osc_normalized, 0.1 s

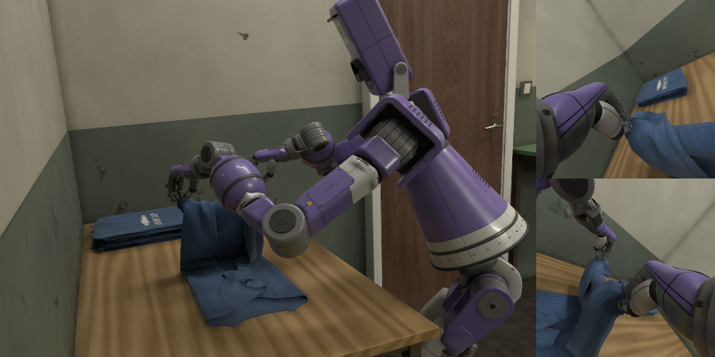R 479 57 1053, 43 9 -90, 88 18 44, 0, tips 18 42 123, 21 58 126, 4 55 125, -13 50 121. L 641 203 1043, 40 -12 -91, -87 27 -41, 0, tips 16 -43 122, 20 -58 125, 4 -58 125, -13 -53 122. Base. Camera -104 1280 1361, 40 -89 -21, -92 -39 -7

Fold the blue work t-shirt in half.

[-0.052, 0.048, -0.022, -0.004, 0.017, 0.041, 1.00, 0.000, 0.000, 0.000, 0.000, 0.000, 0.000, 0.000, 0.000, 0.000, 0.000, 0.000, 0.000, -0.046, 0.047, -0.027, 0.001, 0.024, 0.033, 1.00, 0.000, 0.000, 0.000, 0.000, 0.000, 0.000, 0.000, 0.000, 0.000, 0.000, 0.000, 0.000, 0.000, 0.000, 0.000]
